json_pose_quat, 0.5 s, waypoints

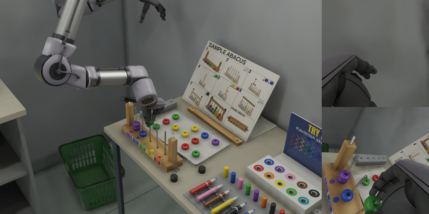R 193 -268 133, 0 0 -100, 57 82 0, 26, tips 14 25 124, 22 66 125, 5 66 125, -12 43 55, -28 40 51. L 425 337 290, 0 0 -100, -100 0 0, 96, tips 15 12 123, 26 -105 124, 5 -106 125, -16 -106 122, -40 -102 103. Base. Camera -230 -1516 1073, 29 78 -55, 93 -36 0
{"right": {"position": [0.193, -0.268, 0.133], "rotation": [0.002, 0.296, 0.955, 0.000], "gripper": 0.026, "thumb": [0.014, 0.025, 0.124], "index": [0.022, 0.066, 0.125], "middle": [0.005, 0.066, 0.125], "ring": [-0.012, 0.043, 0.055], "little": [-0.028, 0.040, 0.051]}, "left": {"position": [0.425, 0.337, 0.290], "rotation": [0.000, -0.707, 0.707, 0.000], "gripper": 0.096, "thumb": [0.015, 0.012, 0.123], "index": [0.026, -0.105, 0.124], "middle": [0.005, -0.106, 0.125], "ring": [-0.016, -0.106, 0.122], "little": [-0.040, -0.102, 0.103]}, "base": [0.000, 0.000, 0.000]}

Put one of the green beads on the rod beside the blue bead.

{"right": {"position": [0.193, -0.267, 0.087], "gripper": 0.030, "thumb": [0.015, 0.023, 0.124], "index": [0.022, 0.068, 0.126], "middle": [0.005, 0.068, 0.125]}}
